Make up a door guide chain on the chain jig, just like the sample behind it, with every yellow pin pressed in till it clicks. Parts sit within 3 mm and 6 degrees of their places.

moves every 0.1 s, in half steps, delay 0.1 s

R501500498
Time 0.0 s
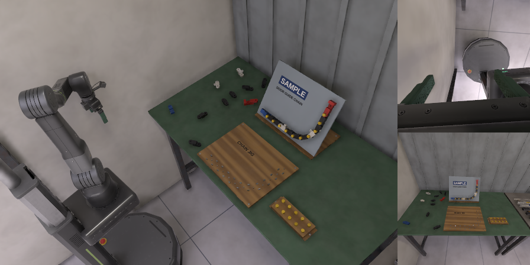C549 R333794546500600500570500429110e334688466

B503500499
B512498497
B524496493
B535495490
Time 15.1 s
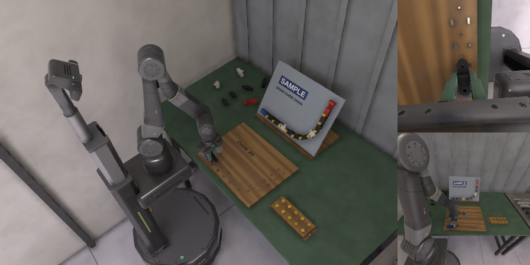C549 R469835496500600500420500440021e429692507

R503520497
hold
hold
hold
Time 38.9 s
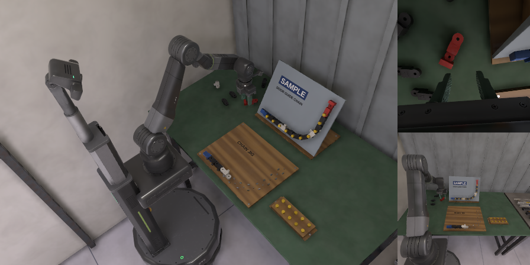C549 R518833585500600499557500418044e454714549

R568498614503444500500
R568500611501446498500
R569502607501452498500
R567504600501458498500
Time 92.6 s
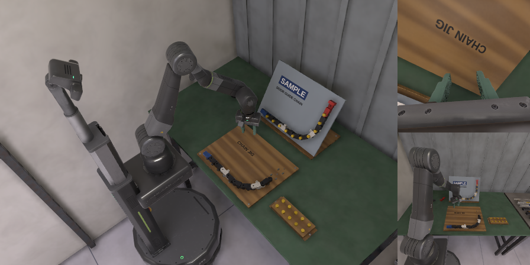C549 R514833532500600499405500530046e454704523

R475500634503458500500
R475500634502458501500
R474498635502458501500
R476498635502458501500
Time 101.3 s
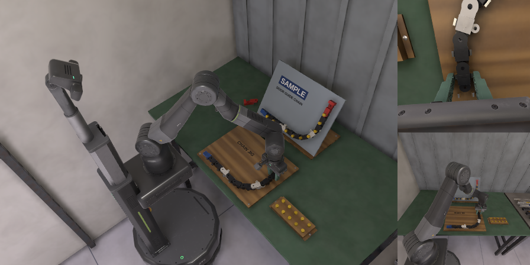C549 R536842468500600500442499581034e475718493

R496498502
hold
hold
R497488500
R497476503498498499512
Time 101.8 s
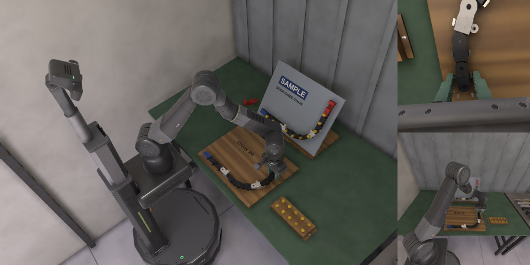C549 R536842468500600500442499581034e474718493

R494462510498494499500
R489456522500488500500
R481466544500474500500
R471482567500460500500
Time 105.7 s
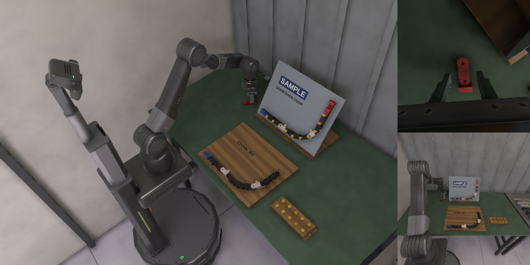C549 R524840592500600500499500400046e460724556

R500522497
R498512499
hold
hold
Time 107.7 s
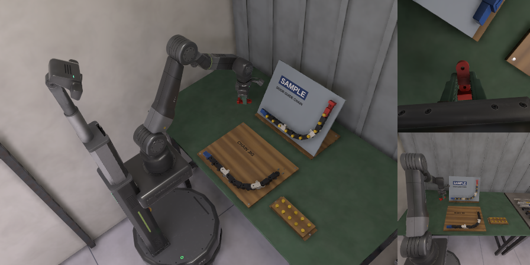C549 R514831578500600500464500407021e451711546

R484498371499572502500
R501498369499572502500
R517500370500572500500
R526500372498572499500
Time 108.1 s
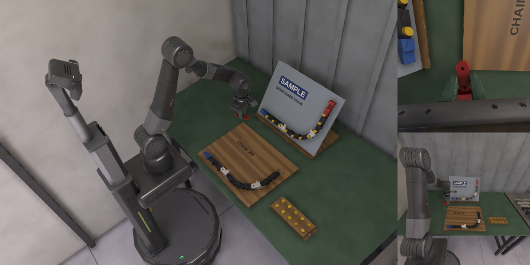C549 R510831551500600500422500438021e450705533

R534498374497572500500
R543498376497570500500
R549498379500570500500
R553500380498572499500
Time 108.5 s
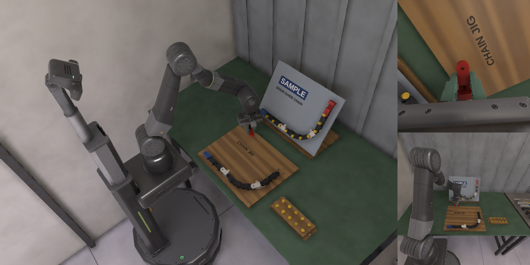C549 R519831521499600500400499492021e457705517

R557498381498572499500
R561498383498570499500
R562498387498570499500
R563500393497570500500
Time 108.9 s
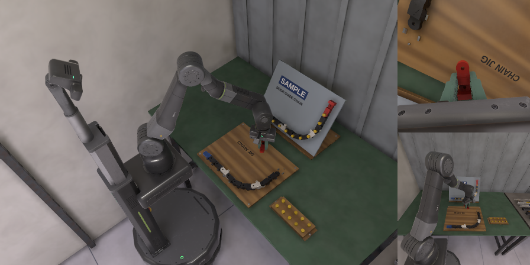C549 R532831496500600501410499544021e466710506

R557502406498562499500
R547508424498550499500
R531520448498534499500
R518530470500520500500
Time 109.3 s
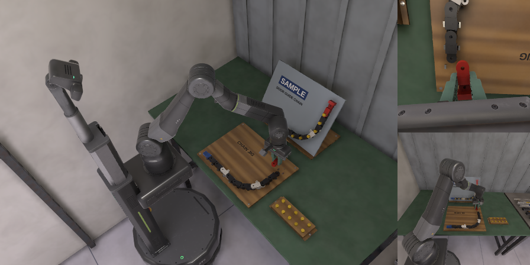C549 R543833477500600500437500577021e474717498

R508526488500510500500
R500516497
R497508500
hold
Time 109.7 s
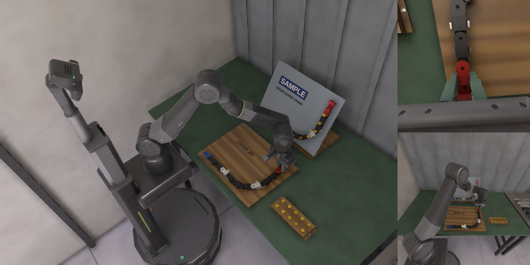C549 R545838474499600500442500581021e477720497

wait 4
R496498502
hold
R497496503
hold
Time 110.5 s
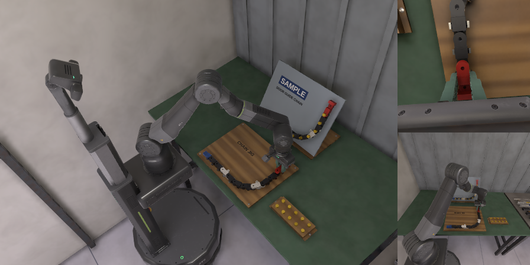C549 R545838475499600500442500581021e477720497

R497498500
R497500500
R497506500
R497510500
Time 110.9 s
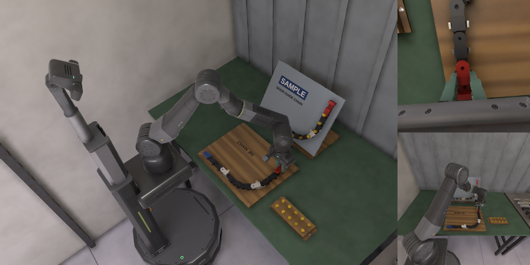C549 R545838475499600500442500581021e477721497

R497512500
R497510500
R496508502
R497506500500500500513
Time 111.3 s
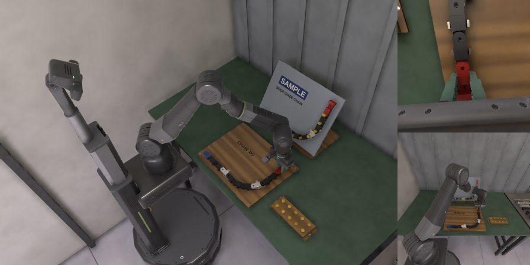C549 R545841475499600500442500581021e478722497

hold
hold
hold
hold
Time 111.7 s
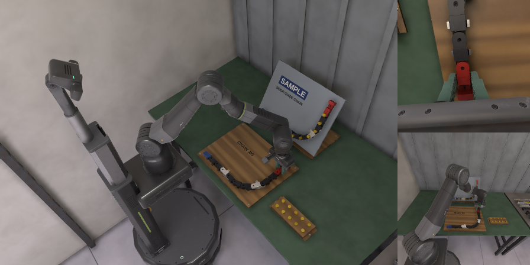C549 R545842475499600500442500581034e479722496

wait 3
R497486500
R496474499500500497492
R493458489
R491452477500500500500
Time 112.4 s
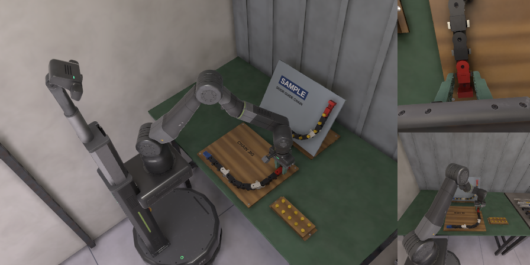C549 R545840475500600500442500581034e477721497

R486462449
R480480422
R472492394
R467498379
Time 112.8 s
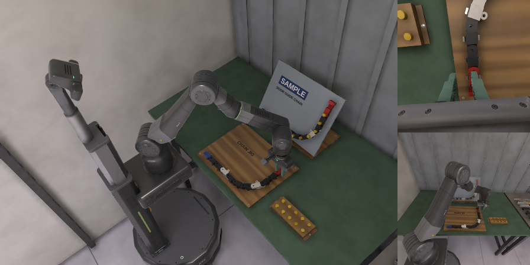C549 R542832464500600500442500581026e474717491

R467500379
R469500389
R475506413
R481516439
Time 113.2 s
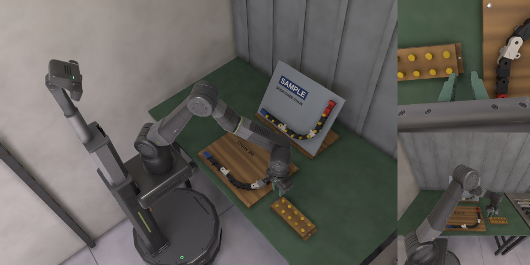C549 R536833437500600501442499581026e472720476

R490528468
R495536488
R498532499
R499522502
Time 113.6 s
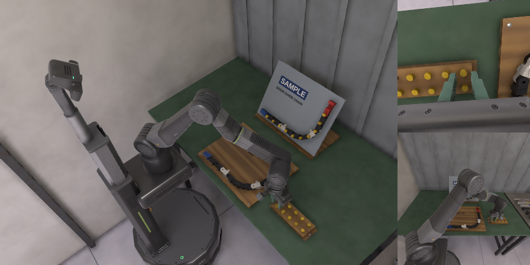C549 R534839430500600500442499581026e475724472

hold
R497502500
hold
hold
R499498502500500500481
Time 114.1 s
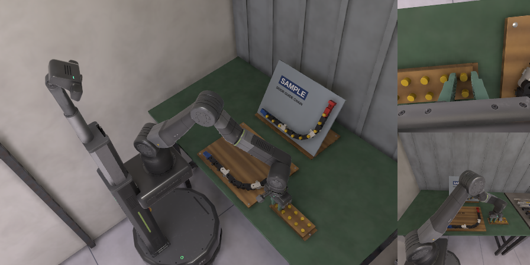C549 R534841430500600500442500581026e475724472

hold
hold
hold
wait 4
R497488500
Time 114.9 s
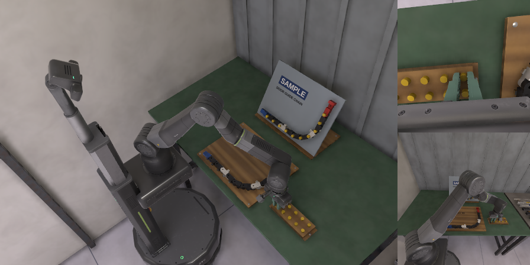C549 R534841430500600500442500581013e475724472

R496474502
R493456505
R488444511
R472450529
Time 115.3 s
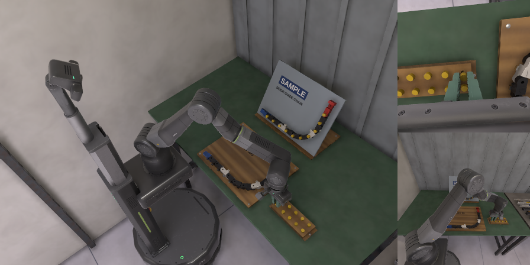C549 R533833431500600500442500581013e471720474

R455466546
R436482566
R420492581
R409498593
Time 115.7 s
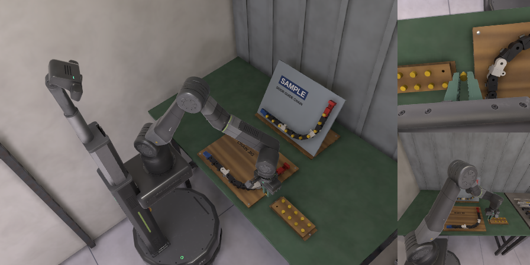C549 R520829444500600500442500581013e461709482

R407498597
R407498597
R405498595
R405500595
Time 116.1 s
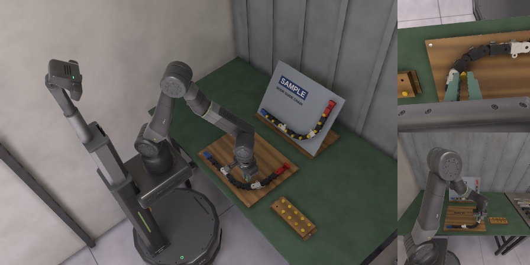C549 R501829464500600500442500581013e447699493

R407500597
R407498597
R408498595
R412498590
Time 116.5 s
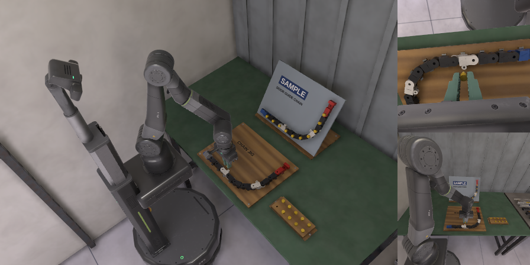C549 R483829482500600499442500581013e436694500

R421500583
R437506564
R457512544
R478516526
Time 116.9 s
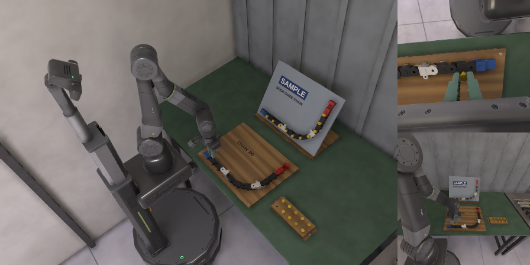C549 R468829497500600499442500581013e423691506

R492514512
R499510504
hold
hold
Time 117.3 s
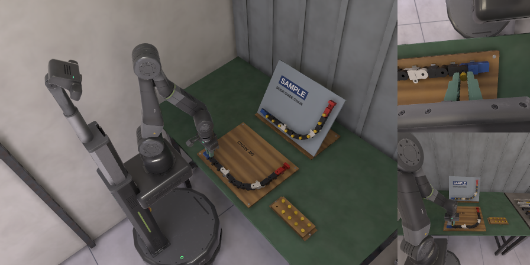C549 R466832500500600500442500581013e425691508

R500498500
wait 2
R500500500
R503502500
hold
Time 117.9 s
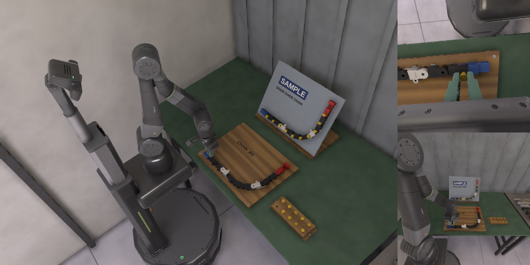C549 R466832500500600500442500581013e424691508

R500500500
hold
hold
R497508500
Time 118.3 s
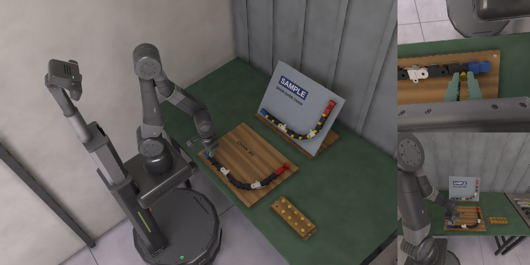C549 R466832500500600500442500581013e425691508

R497516500
R499520502
R500518500
R500518500
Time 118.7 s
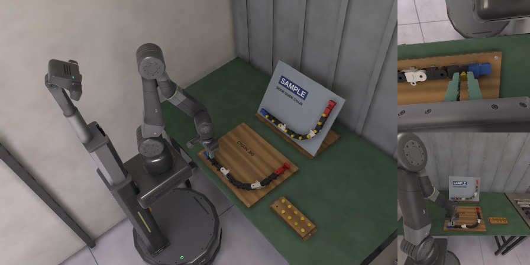C549 R466835500500600500442500581013e429692509

R497520500
R497520500
R497520500
R497514500
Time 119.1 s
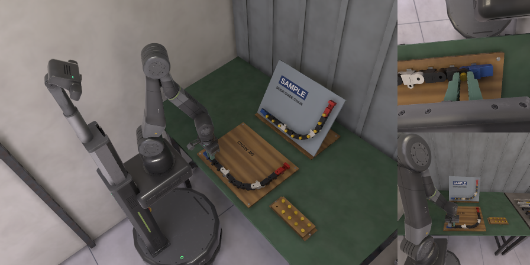C549 R466838500500600500442500581013e433693510

hold
hold
R497504500500500500510
R497500500500500500513
R497498500
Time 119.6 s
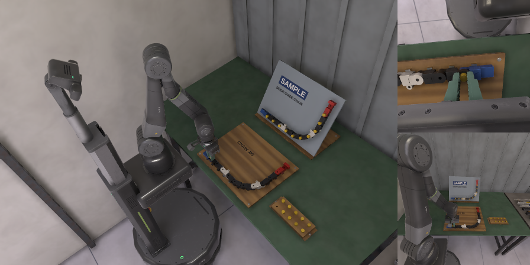C549 R466838500500600500442500581013e433694510

hold
hold
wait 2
R500488500
R501478498
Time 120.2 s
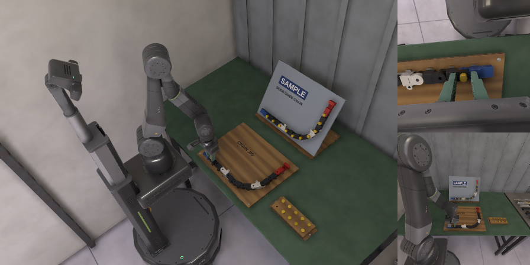C549 R466838500500600500442500581026e432693509

R507472492
R517472486
R537482469
R557494452
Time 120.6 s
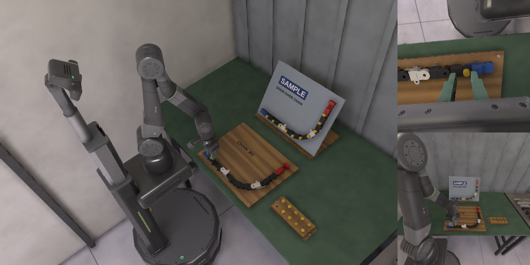C549 R468833498500600500442500581026e427692507

R577500434
R590500422
R597500415
R598500413
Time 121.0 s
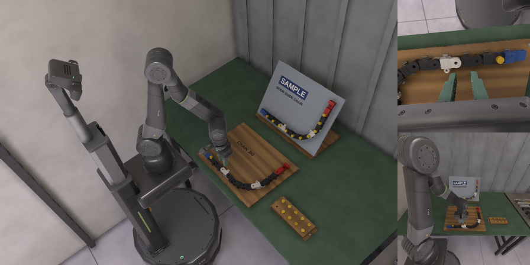C549 R486832483500600501442499581026e441696500

R600500414
R600498414
R600498414
R598500413
